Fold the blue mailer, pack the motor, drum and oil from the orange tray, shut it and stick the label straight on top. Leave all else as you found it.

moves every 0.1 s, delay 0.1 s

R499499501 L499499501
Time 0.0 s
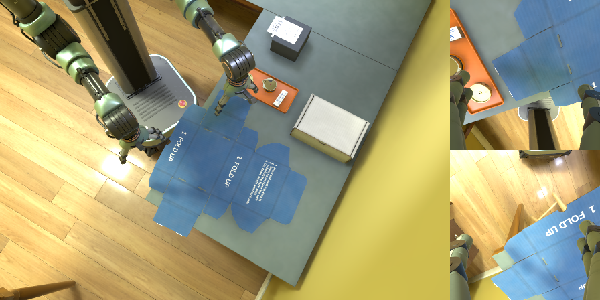C574 R430771329500600500581500558126t500425646i512574647m488574647e381710391 L506765367500600500419500442126t500575645i512426647m488426647e464704435

Rt500498499i500503499m500503499
Rt500490494i500510495m500510495
Rt500481487i500520488m500520488
Rt500477483i500524484m500524484
Rt500482485i500520486m500520486
hold
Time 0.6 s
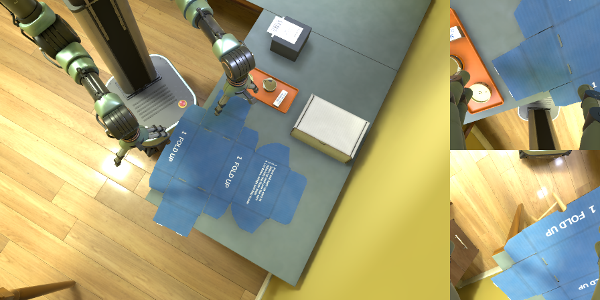C574 R430771329500600500581500558126t500402630i512597632m488597632e381710391 L506765368500600500419500442126t500575645i512426647m488426647e464704435

hold
hold
R500498500t500500501i500499500m500499500 L500498500499503500500t500499500i500501500m500501500
R504490496501500497500t500509508i500490506m500490506 L503491496497520500500t500491500i500509500m500509500
R509482491502501494500t500512510i500487508m500487508 L507485493494538499500t500488500i500512500m500512500
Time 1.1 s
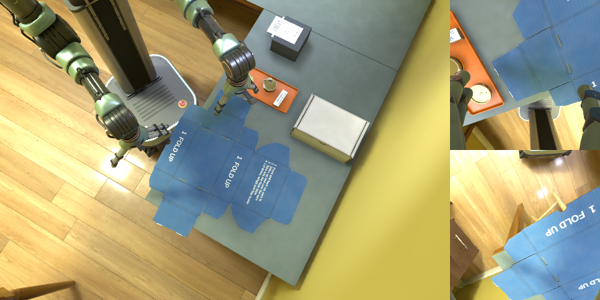C574 R431769328502600501581498558126t500400628i512599631m488599631e381710390 L507763367500600498412499452126t500572646i512429647m488429647e464704435

R511479488502501493500t500512509i500487508m500487508 L509482491492546499500t500489500i500511500m500511500
R510479488502501494500t500512509i500488508m500488508 L509482491492547499500t500492500i500511500m500511500
R510478488502501493500t500510507i500488508m500488508 L509481490492549499500t500493500i500511500m500511500
R510479490502501493500t500510507i500489507m500489507 L508482490492548499500t500494500i500511500m500511500
R510478489502501493500t500511506i500489506m500489506 L509481490491548497500t500494500i500511500m500511500
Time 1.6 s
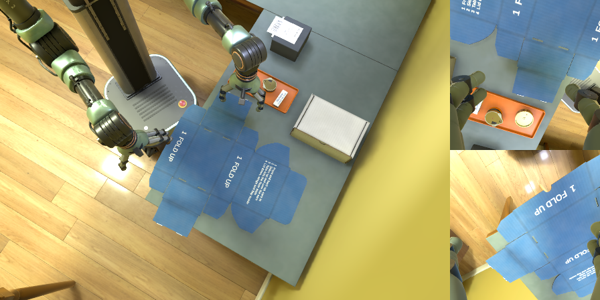C574 R437758321514599504581486556126t500418641i512580643m488580643e381708382 L511754361494599486407500537093t500557646i512447647m488447647e471703435

R511478489502501493500t500510504i500489504m500489504 L508481490491549496500t500494500i500511500m500511500
R511478489502501493500t500509502i500489502m500489502 L508482490490548495500t500493500i500511500m500511500
R510479489502501494500t500506501i500488501m500488501 L508482490490547495500t500492500i500511500m500511500
R510479488502501493500t500504500i500488500m500488500 L509482491489547494500t500491500i500512500m500512500
R510479488502501493500t500505500i500489500m500489500 L509481490488547493500t500491500i500512500m500512500
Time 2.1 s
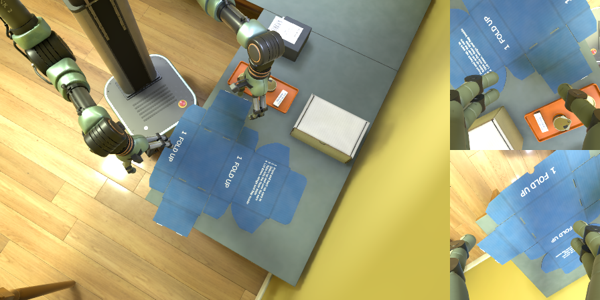C574 R443747314527596507580474554114t500431646i512562647m488562647e381705374 L516744354485596476472519594067t500547646i512463647m488463647e479699433

R510479489502501493500t500510500i500489500m500489500 L508482491487546492500t500491500i500512500m500512500
R510478489502501493500t500510500i500489500m500489500 L508481490485546492500t500491500i500506500m500506500
R510479489502501493500t500509500i500489500m500489500 L508482490485546492500t500489500i500506500m500506500
R510479489502501493500t500508500i500489500m500489500 L509482490485546491500t500488500i500504500m500504500
R510479489502501494500t500508500i500489500m500489500 L509482490485545491500t500494500i500502500m500502500
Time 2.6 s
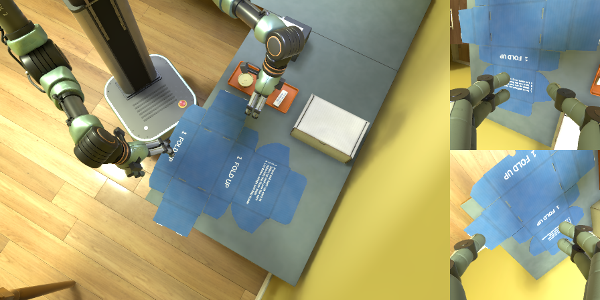C574 R449736308539592510577462551085t500444646i512546647m488546647e381700365 L521735348474591469555541573040t500532646i512475647m488475647e488692430

R509480489501501494500t500509500i500489500m500489500 L508483491485542492500t500493498i500507498m500507498
R505488494501501496500t500510500i500488500m500488500 L504489495491526495500t500495500i500501500m500501500
R501495499t500510500i500488500m500488500 L501495499497510498500t500492498i500505499m500505499
Rt500510500i500488500m500488500 Lt500486496i500509497m500509497
Rt500509500i500494500m500494500 Lt500499500i500498500m500498500
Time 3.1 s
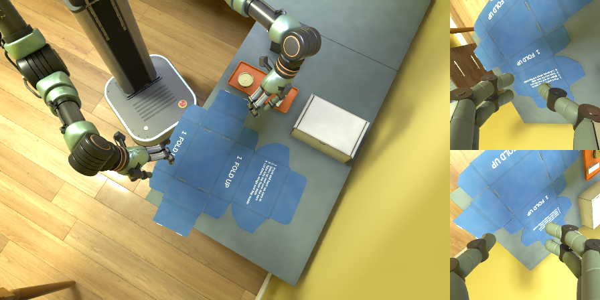C574 R452730304544589511575457550057t500456646i512531647m488531647e382698362 L523731345468589468581544539026t500523645i512480646m488480646e492686427

Rt500512500i500494500m500494500
R500499501t500512500 Lt500507502
R500499501t500512500 L499499502t500503501i500497501
R500498502t500506498i500494498m500494498 L498498502
Rt500504500i500499500m500499500
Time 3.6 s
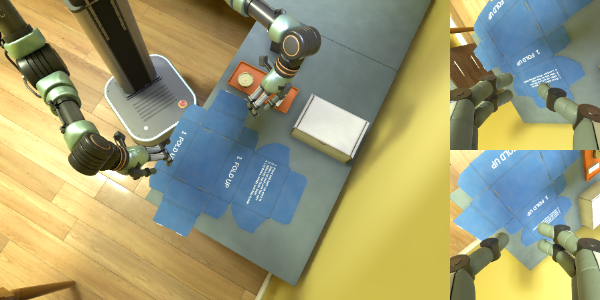C574 R452730305544589511575457550031t500474646i512522647m488522647e382698362 L523730345468589468581543540030t500524645i512477646m488477646e492686427

Rt500502500i500501500m500501500
hold
hold
B500498502
B502491509
B504481518
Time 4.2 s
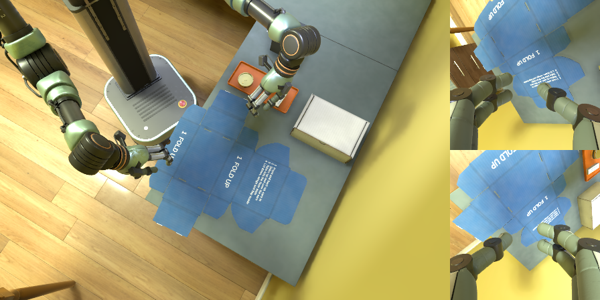C574 R453730305544589511575457551030t500476646i512523647m488523647e382698361 L523730346468589467580544540030t500524645i512477647m488477646e491686427

B507470528
B509461536
B511452544
B512446549
B514441555
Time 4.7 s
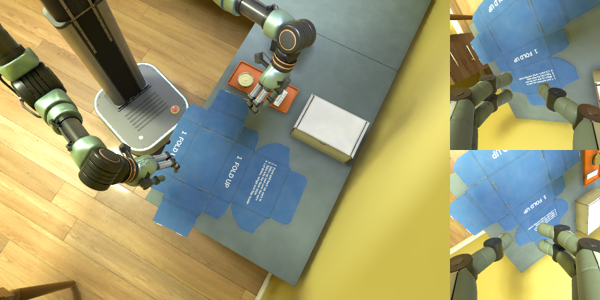C574 R459730297542589518567457561030t500476646i512523647m488523647e380698342 L522730347473589463574544551030t500524645i512477647m488477646e480686423

B516437560
B516435562
B517433563
B516435561
B516438559
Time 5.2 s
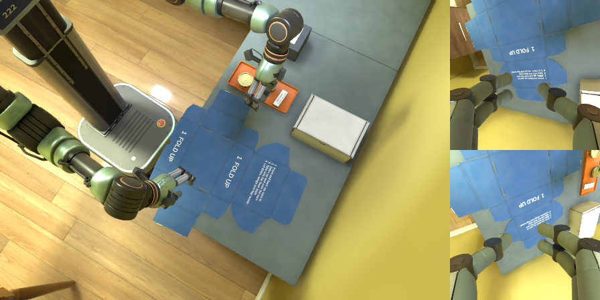C574 R471730287537589527551457574030t500476646i512523647m488523647e385698313 L521730351482589458560543567030t500524645i512477647m488477646e462686415

B514442555
B513447551
B511454544
B509462536
B506471527
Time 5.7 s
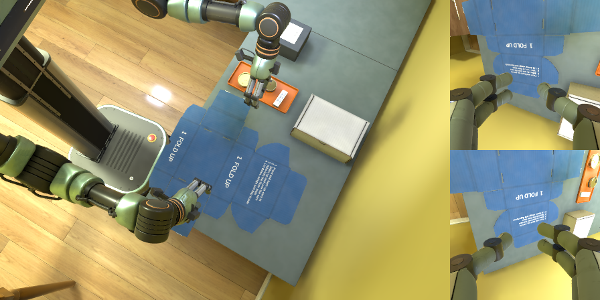C574 R482730281531589533537456582030t500476646i512523647m488523647e392698292 L520730353490589456547543577030t500524645i512477647m488477646e451686406

B504481518
B502491509
hold
hold
hold
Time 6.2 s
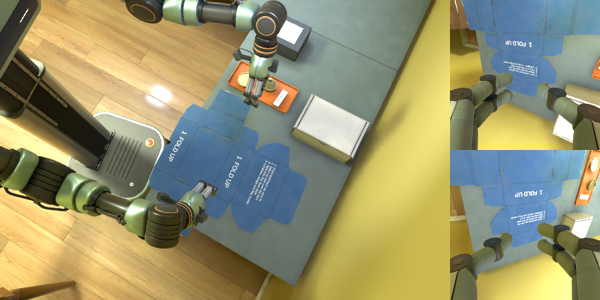C574 R484730281530589534534457583030t500476646i512523647m488523647e394698289 L520730355492589455544543578030t500524645i512477647m488477646e448687405

hold
hold
hold
R499501500 L498501500
R499506501e502506500 L498506502e502505499
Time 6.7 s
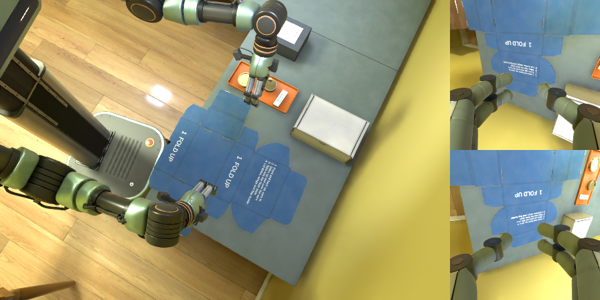C574 R484730281530589534534457583030t500476646i512523647m488523647e394698288 L520730354492589455544543578030t500524645i512477647m488477646e448687404

R498512502e502513500 L499513502e502512499
R498518501e502518500 L499519501e502517499
R499523500e501519500 L499522500e502518499
R499525500e501520500 L498524500e501519499
R499522500e502520500 L498522500e502519499
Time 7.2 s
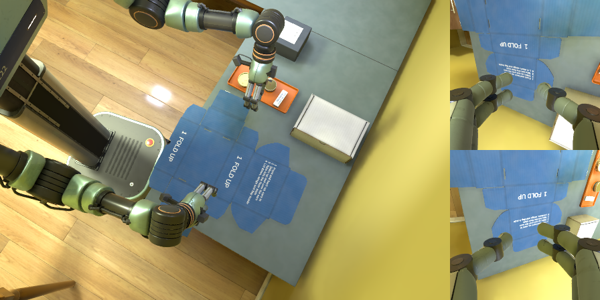C574 R484742281530589534534457583030t500476646i512523647m488523647e394708289 L520742354492589455544543578030t500524645i512477647m488477646e448696404

R499519501e502520500 L498519500e502519499
R499518501e502519499 L499518501e502518499
R499519501e502519499 L499519501e502518499
R499519500e502519499 L499519501e502518499
R499519500e502519499 L499519500e502518499
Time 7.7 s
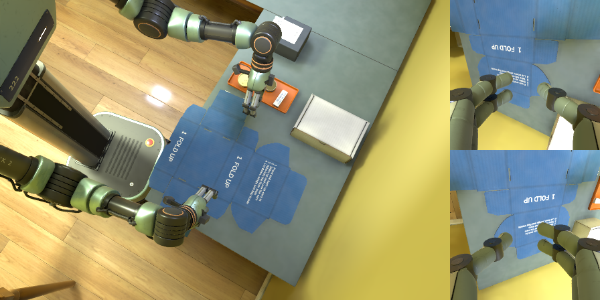C574 R484753281530589534534457583030t500476646i512523647m488523647e394719289 L520753354492589455544543578030t500524645i512477647m488477646e448708404

R498521500e501520499 L498521500e502519499
R498520500e502519499 L498519500e502519499
R499518500e502518499 L499517500e502518499
R499519501e502519500 L499519500e502518499
R499519501e502519500 L499520501e502518499
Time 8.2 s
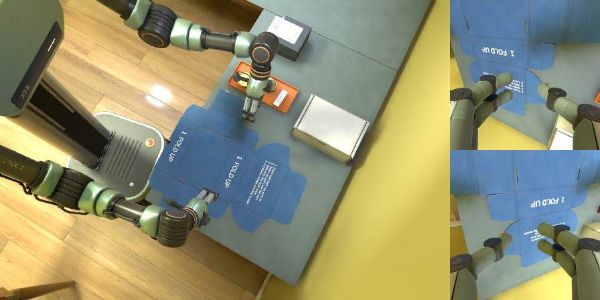C574 R484764281530589534534457583030t500476646i512523647m488523647e394730289 L520764354492589455544543578030t500524645i512477647m488477646e448719404

R499517500e502519499 L498517501e502518499
R499511500e503516499 L499510501e502516499
L499504500
hold
hold
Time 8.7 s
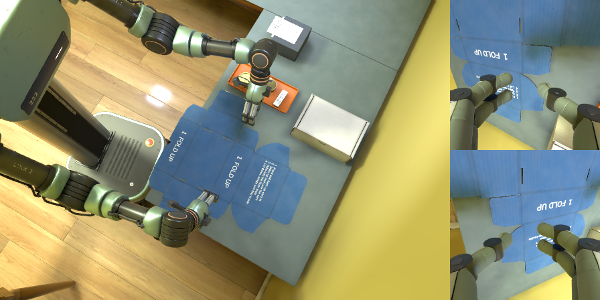C574 R484769281530589534534457583030t500476646i512523647m488523647e394737288 L520769354492589455544543578030t500524645i512477647m488477646e449726404

hold
hold
R499514499 L498513499
R498528497 L498527498
R498534496 L497534497
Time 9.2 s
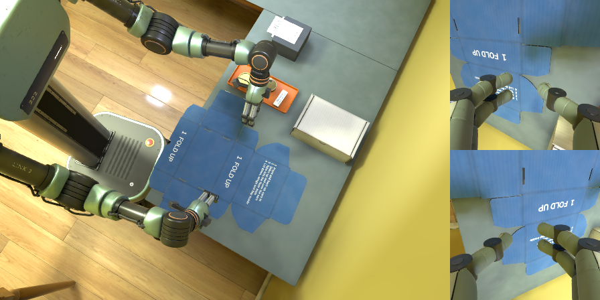C574 R484775281530589534534457583030t500476646i512523647m488523647e393738288 L520775354492589455544544578030t500524645i512477647m488477646e448726404

R499532497 L498532497
R498533497 L498532497500500499500
R497531497 L498530498
R498523498 L498522499
R499514499 L498513500
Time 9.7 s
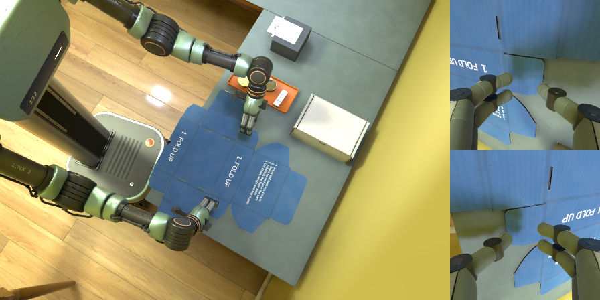C574 R484792279530589534534456583030t500476646i512523647m488523647e392739288 L519792352492589455545543578030t500524645i512477647m488477646e449725402

R499507500 L498507500
R499504501 L498504501
L499501501
R499501501
Lt500501500
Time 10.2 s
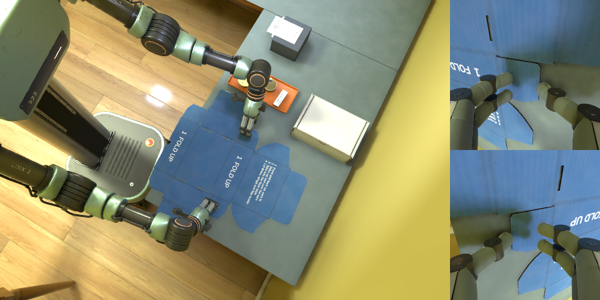C574 R484794279530589534534457584029t500477645i512523647m488523647e392739288 L519794352492589455545543578029t500523645i512477647m488477646e450724402

L498500500
Lt500502501
Lt500503501
Rt500498501
R500500504 L497500498
R501500506 L496500495t500503501
R502500508 L495501493
R502500508t500498500 L495501493
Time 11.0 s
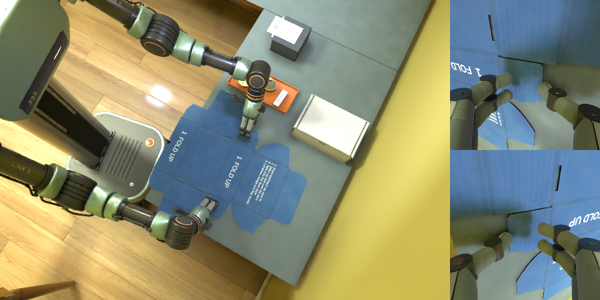C574 R484794280530589534534457584030t500476646i512523647m488523647e392739289 L519794351493589456545543579030t500524645i512477647m488477646e449724401

R501499505 L495500495
R501498503 L496498497
R500493503502499499500 L497494498498500501500
R499489502t500501500 L496490499497500501500t500499500
R499491500502498499500t500503500 L494491500498499501500t500497500
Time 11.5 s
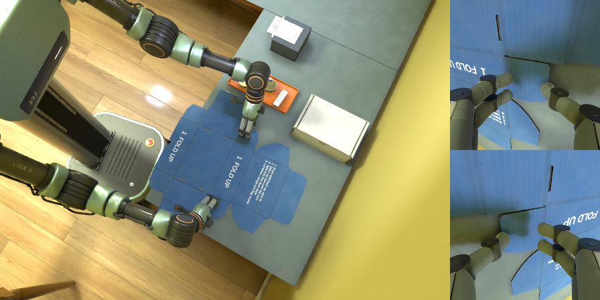C574 R485792281530589535533456583034t500472646i512523647m488523647e392739290 L518793350492589455544544578034t500528646i512477647m488477646e448725401

R499495499501497499500t500504500 L490495501499497501500t500496499
R499498498500496500500t500505499 L486498501500495500500t500495499
R499498498500495500500t500505499 L484499501500495500500t500494499
R500498498501495500500t500506499 L485499501499495500500t500494499
R500500499501496500500 L488500500499496500500t500493498
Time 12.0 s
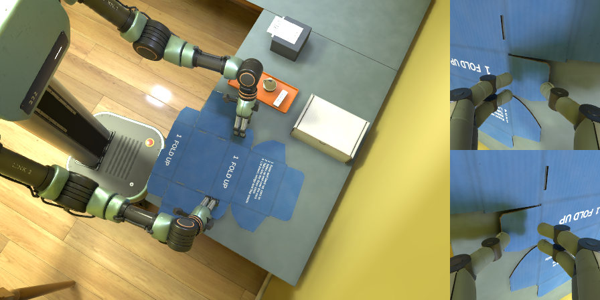C574 R485791280528588538527455585033t500473646i512523647m488523647e394737287 L512791351496588453538545581033t500527646i512477647m488477646e439735404

R500505500499497500500t500507498 L493505499500498500500
R499508500498499500500t500507498 L497509500501499500500t500493498
R498505497t500508498 L500505504501500500500t500493498
R496500493 L501496508t500493498
R497498493 L498480504499500500500
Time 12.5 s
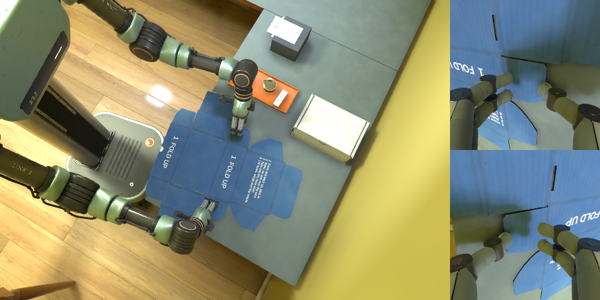C574 R484793278527589537525456587027t500479645i512523647m488523647e394736286 L511793353497589455536543582027t500521644i512477647m488477646e437736405

Rt500499500 L491469496498500501500t500501500
Rt500496501 L480476485495501503500t500504501
L470488476492501505500
L466495472491501506500
L466497472491501506500
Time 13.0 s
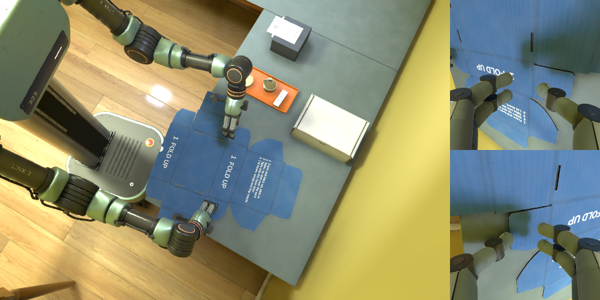C574 R484793277527589537525456586029t500477645i512523647m488523647e394736286 L500783344491584446534554577029t500523645i512477647m488477646e430741403

Rt500499500 L465498472491502506500
L466501473491501506500
L474513480493501504500
L484525488496501502500
R499499501 L492524494
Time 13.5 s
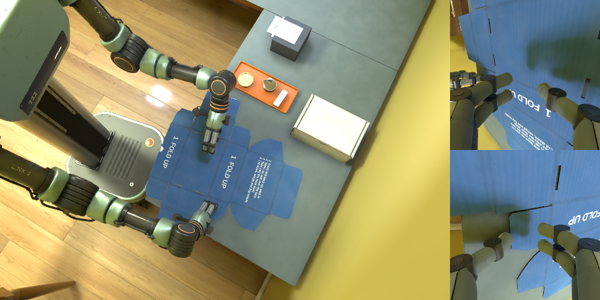C574 R484793277527589537525456586030t500476645i512523647m488523647e394736286 L484788332483575436530566569029t500523645i512477647m488477646e421745399

L497517499499500501500
R499502501 L499513501
R499505501 L500511501
R499504501 L499509501t500504502
Lt500508503
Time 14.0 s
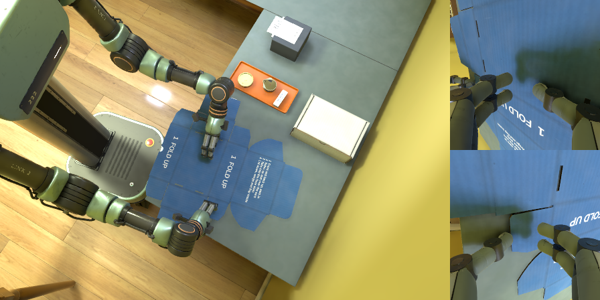C574 R484794277527589537525457587030t500477645i512523647m488523647e395736286 L484794332482574435530567568023t500517642i512477647m488477646e421745400

L498505499t500510504
Lt500513505
Lt500514505
R500501503t500498501 Lt500516505
R501501506 L497505498t500517505
R502501507 Lt500519505
R502501507t500498501 Lt500520505
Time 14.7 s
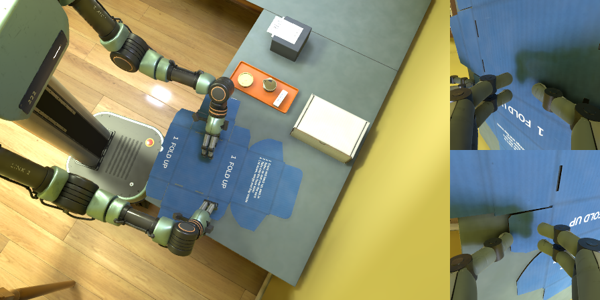C574 R484794278527589537525457587030t500476645i512523647m488523647e395736286 L484794332482574435530567568024t500518643i512477647m488477646e421745400

R501500505 Lt500520505
R500499504 Lt500521505
R500495503502499500500 Lt500522505
R500490502503499500500t500501500 Lt500523505
R500485502503500499500t500503499 L497508499500499500500t500524505
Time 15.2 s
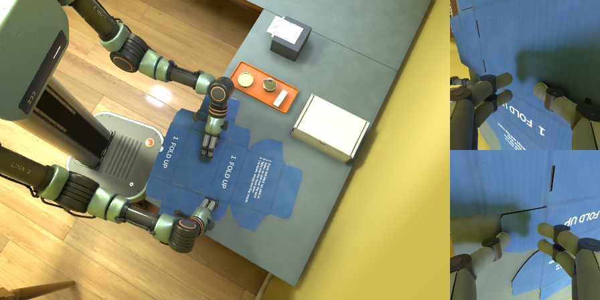C574 R485792280527589538524456586034t500472647i512523647m488523647e395735287 L484794331482574435530567568025t500519644i512477647m488477646e421745400

R501484504504500499500t500504499 Lt500525504
R502484506504499499500t500505499 Lt500525504
R503484508504499499500t500506499 Lt500525504
R504485511504500498500t500507499 L498509500t500525504
R504486511505499498500t500507498
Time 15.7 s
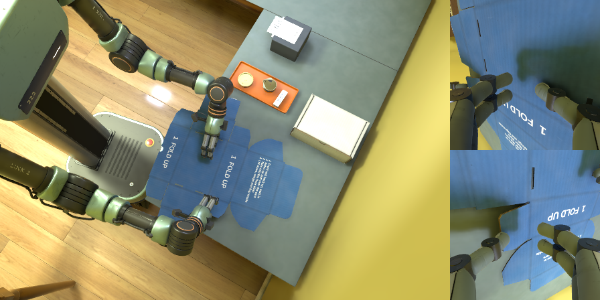C574 R485784282528586543523451584034t500472646i512523647m488523647e395736286 L484793331483574435530567568027t500521644i512477647m488477646e421745400

R501492501t500508498
R497499488
R495506482t500501500
R496513483t500497501
R497518488t500496501
